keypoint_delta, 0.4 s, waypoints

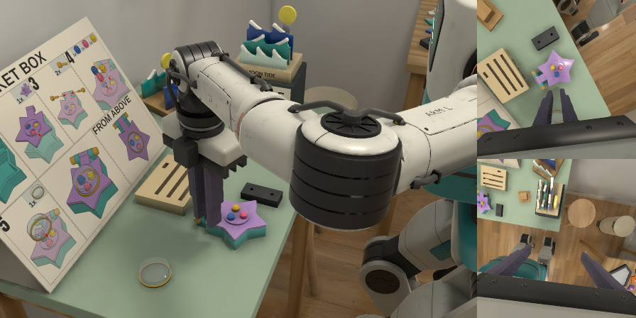R 243 305 1033, 0 100 0, 32 0 95, 128. L -54 562 608, 0 100 0, 74 0 -68, 19. Base. Camera 630, 0 60 80, 100 1 0

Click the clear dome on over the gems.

R500500500 L431511443543500496456499507 B500500500
